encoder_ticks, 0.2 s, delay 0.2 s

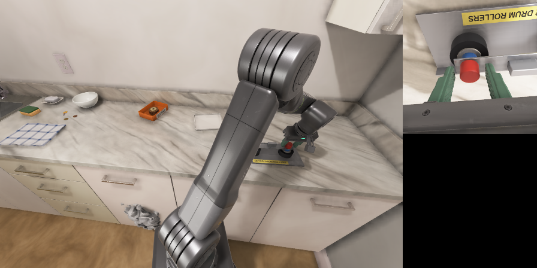R joints 55 37 78 17 51 -52, 382 -475 80, 33 -7 -94, 21 98 0, 44. Torso joints 466. Base. Camera -86 -14 600, 75 -10 -66, -13 -99 0
2671,2468,2935,2243,2632,1458,44,466,0,0,2048

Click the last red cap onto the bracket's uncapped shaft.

2657,2414,2917,2225,2698,1498,48,466,0,0,2048
